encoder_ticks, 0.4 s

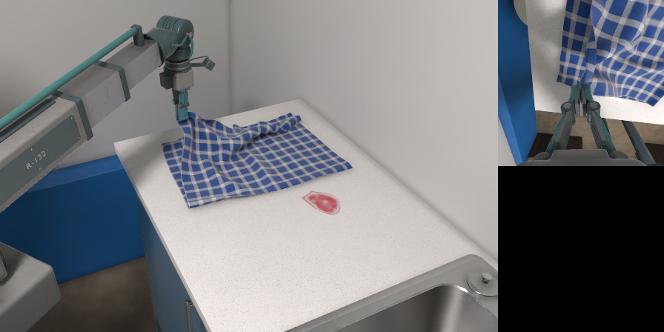R joints 0 97 112 112 0 -97 23, 729 -7 1028, 0 -1 -100, -40 -92 1, 2. Torso joints 681. Base. Camera -268 -745 1726, 72 38 -58, 47 -88 1
2053,3153,112,112,2043,941,2308,2,681,0,0,2048

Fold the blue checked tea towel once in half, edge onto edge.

2028,3109,103,103,2045,987,2487,2,681,0,0,2048
